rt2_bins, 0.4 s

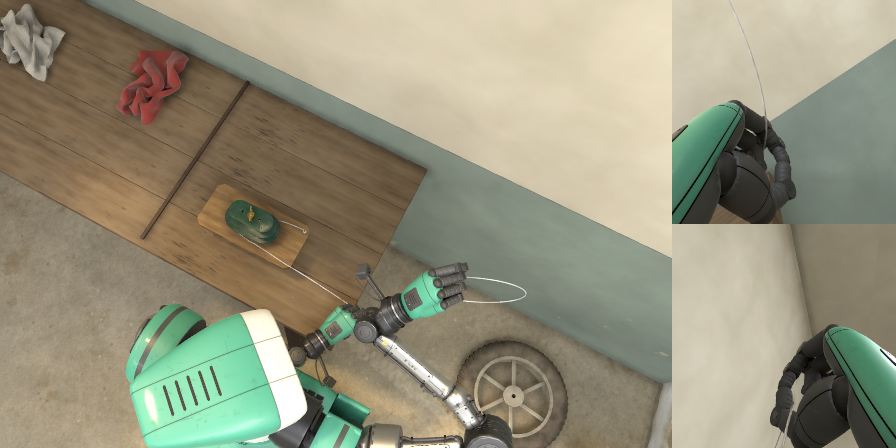R 423 -278 624, 76 -65 -4, 2 -3 100, 0, tips 17 40 106, 19 50 107, 6 45 63, -10 43 56, -22 42 51. L 384 -133 44, 73 -36 -58, -52 26 -82, 0, tips 17 -43 107, 20 -51 108, 7 -45 63, -10 -43 56, -22 -42 51. Base. Camera -5 -186 1776, 32 14 -94, 47 -88 3

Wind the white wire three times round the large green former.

0 128 128 128 128 128 128 255 128 128 128 128 128 128 128 128 128 128 128 128 128 128 128 128 128 128 128 128 128 255 128 128 128 128 128 128 128 128 128 128 128 128 128 128 128 128 128 128
